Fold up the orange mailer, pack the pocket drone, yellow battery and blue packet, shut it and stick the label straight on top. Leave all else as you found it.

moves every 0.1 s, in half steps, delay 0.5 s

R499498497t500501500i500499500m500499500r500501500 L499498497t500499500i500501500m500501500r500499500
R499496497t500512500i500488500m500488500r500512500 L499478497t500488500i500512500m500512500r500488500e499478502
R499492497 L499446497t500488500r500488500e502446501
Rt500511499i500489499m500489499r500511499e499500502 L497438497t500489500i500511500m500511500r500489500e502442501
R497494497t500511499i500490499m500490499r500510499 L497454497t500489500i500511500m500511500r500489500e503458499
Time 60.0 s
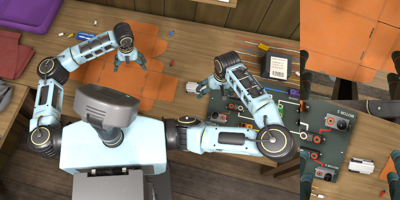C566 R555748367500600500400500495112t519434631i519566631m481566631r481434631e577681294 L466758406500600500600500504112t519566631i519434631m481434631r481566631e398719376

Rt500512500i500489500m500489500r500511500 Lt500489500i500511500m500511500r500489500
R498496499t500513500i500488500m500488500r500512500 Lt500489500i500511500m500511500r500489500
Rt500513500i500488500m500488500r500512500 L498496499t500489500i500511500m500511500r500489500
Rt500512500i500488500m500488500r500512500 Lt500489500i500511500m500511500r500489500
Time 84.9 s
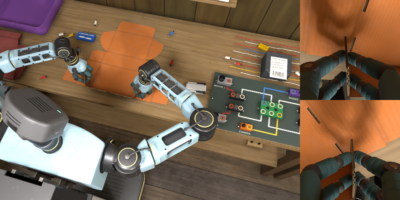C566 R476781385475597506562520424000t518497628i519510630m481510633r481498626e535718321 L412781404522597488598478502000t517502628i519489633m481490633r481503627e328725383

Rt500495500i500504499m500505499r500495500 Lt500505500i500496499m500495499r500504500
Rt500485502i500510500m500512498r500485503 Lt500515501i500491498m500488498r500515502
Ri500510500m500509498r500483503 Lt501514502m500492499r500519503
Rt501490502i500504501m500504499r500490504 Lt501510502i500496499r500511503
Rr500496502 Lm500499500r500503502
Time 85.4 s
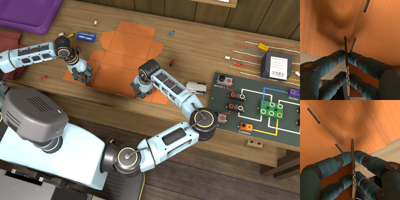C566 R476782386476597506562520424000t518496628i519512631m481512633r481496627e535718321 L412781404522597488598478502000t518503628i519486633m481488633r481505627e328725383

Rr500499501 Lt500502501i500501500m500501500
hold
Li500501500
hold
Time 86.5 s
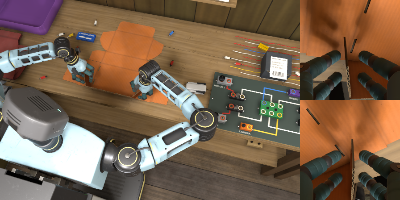C566 R476782385476597507562521424023t519481631i519520631m481521631r481480631e535719321 L412781405523597488597477502024t518520631i519480631m481480632r481520631e328725383

R530494544475582510500 L489496545475416510500
R528498543473582509500 L490500543473416509500
R528500543474584507500 L490502543475416510500e514492508
R528500543476584508500 L490502543475414510500
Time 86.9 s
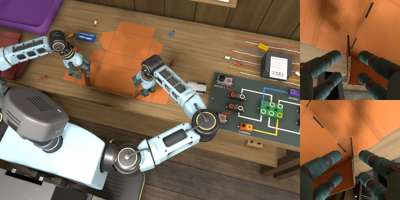C566 R480773387475597506551518416023t519481631i519520631m481521631r481480631e536716320 L409772408523597488596479517024t518520631i519480631m481480632r481520631e327721383

R528502543476584508500 L490502543475414510500
R527502542476584508500 L490502543476414508500
R527504542476582508500 L492504542476416508500
R525508542476582508500e481498527 L492506542476416508500e513502505
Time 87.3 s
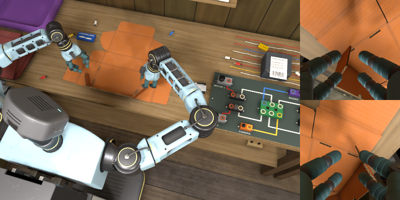C566 R485771394472596504507506400023t519481631i519520631m481521631r481480631e534715323 L407770415525596485578490561024t518520631i519480631m481480632r481520631e328721384

R523514541476582508500e480500529 L494508543475414510500
R521518540476584508500e480504531 L495512541475414510500
R518522541476584508500e480506531 L499516540475414510500
R517526541474584507500 L502518539476416508500
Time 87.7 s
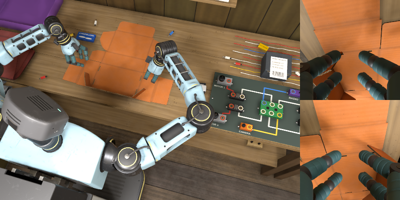C566 R490771401469595503460490409023t519481631i519520631m481521631r481480631e532715327 L406771423528595483540505592024t518520631i519480631m481480632r481520631e330720385

R517528541474584507500 L504522540476416508500
R515528540476584508500 L505524538473414509500
R515530540476584508500 L505528536473414509500
R513530537477578508500 L507528537475414510500
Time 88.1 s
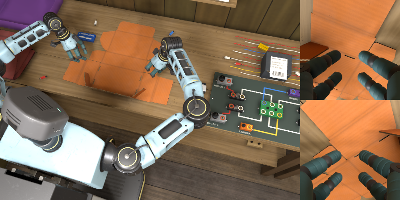C566 R494773409466594505424476440023t519481631i519520631m481521631r481480631e529715331 L405772430531594484491520598024t518520631i519480631m481480632r481520631e332720386

R510522525483556506500 L507528537476414508500
L506526534477420508500
R501502503498512499500 L504518523483442506500
L502508511492468503500
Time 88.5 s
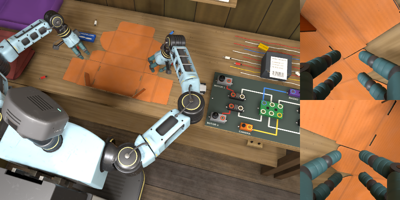C566 R496778416465593507407466486023t519481631i519520631m481521631r481480631e525717336 L405776437534593485446532578024t518520631i519480631m481480632r481520631e336721387

hold
R499498497500500500500
hold
hold
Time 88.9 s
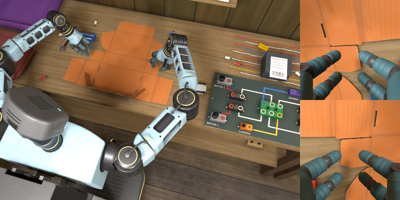C566 R498782421464593509410463523023t519481631i519520631m481521631r481480631e522719340 L407781444536593488415537538024t518520631i519480631m481480632r481520631e341723389

hold
R492524499502502501500 L513522501500502500500
R487546501 L526544506500504500500
R486554503 L526554506
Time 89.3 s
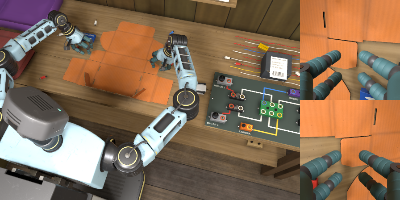C566 R499782421464593510410463525023t519481631i519520631m481521631r481480631e522719340 L407782446536593490410537524024t518520631i519480631m481480632r481520631e343723389

R491544501 L518544503
R491526501 L511528498
R487512499 L511512494
R487502501 L511502494
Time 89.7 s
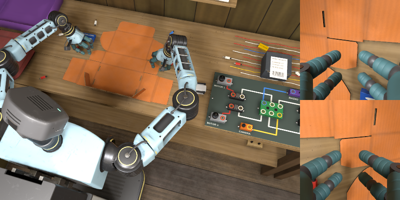C566 R497785422464593510411463525023t519481631i519520631m481521631r481480631e521720340 L409785446536593490411537525024t518520631i519480631m481480632r481520631e345724389

R487500501 L511498494
R487496501t500499500 L511496494
R487492501 L511492494501500498500
R489484500500500504500 L508484495500500496500
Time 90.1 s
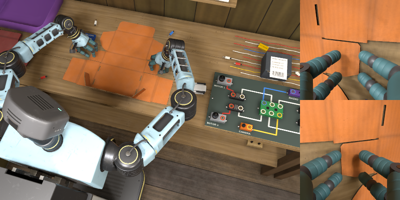C566 R496791422464593510411462525023t519481631i519520631m481521631r481480631e520723341 L412791447536593489411537526024t518520631i519480631m481480632r481520631e349727390

R492476499502500507500r500501500 L508474497497500490500
R494464500506500517500i500498499m500498499 L506464496496500483500
R492458499509500527500t500506498i500493498m500492498r500509498 L504458495493500474500t500496499r500496499
R490456498510500536500t500508498i500491497m500491497r500511497 L507456494490500464500r500495499
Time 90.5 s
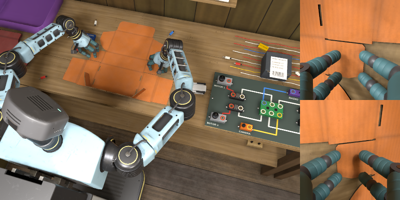C566 R494791423464593511411463525025t519479631i519520631m481521631r481479631e519723342 L413791446535593490411537526025t518521631i519480631m481480632r481521631e350727390

R485458501510500540500 L511456494490502460500t501494499r500494499
R482462502511500538500i500496499 L516462493489500462500
R478466502510500536500 L518466492490500464500t501493498r500493498
R475474503507500526500t500505499i500498500m500498500r500508498 L523474492492500476500t500493498r500493498
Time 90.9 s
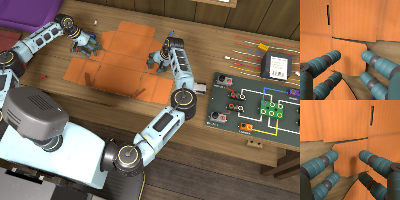C566 R494787423460591512413458525027t519476632i519519631m481520631r481476632e520722341 L414787446540591488413542525028t518523632i519480631m481480632r481523632e349726390

R480482503503500514500t500504499i500498499m500497499r500508498 L518484492
R508498495500500500500t500501500i500501500m500500501r500503499 L491498501500500500500t500501501
R539516487496500488500t500494503i500510503m500509503r500492503 L460516508502500511500t500504502
R553538486495500481500m500510503r500491503 L449538515505500519500t500504501r500502501
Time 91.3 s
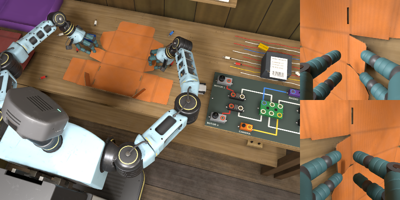C566 R492779423442580517423440522014t519482630i519512628m481512628r481482630e523724338 L415779446557580484423560522026t519521631i519480631m481480632r481522631e345728389

R544556491493500478500t500495501 L457556516507500522500r500504501
R526564499495500481500t500499500 L477562515505502519500
R513560505498500484500i500501500 L491560512505500515500
R500540506499500491500 L505540504
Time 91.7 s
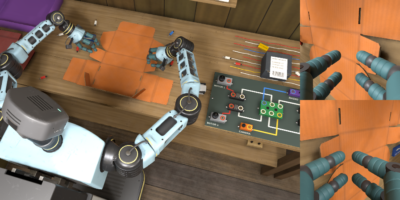C566 R492778424438577518426436521012t519484630i519513629m481512629r481487629e523725337 L415778446562577482426564521022t519518631i519480631m481480632r481516630e344728388

R487518506501500498500 L514520497502500501500
R472504506502500505500 L525504490498500493500
R463498507504500512500 L533498487496500488500
R467496507503500514500 L533494487497500486500
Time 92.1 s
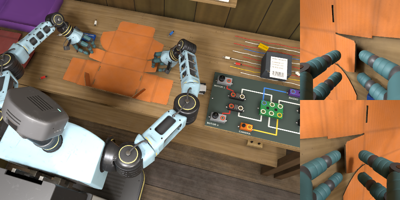C566 R498786423446583515420444523024t519480631i519520631m481520631r481481631e522726339 L410786449554583484420556523024t519520631i519480631m481480632r481519630e346729389

R475492503504500512500 L523494490496500488500
R487494501503500508500 L512494492
L504496495500500496500
R497498497501500503500
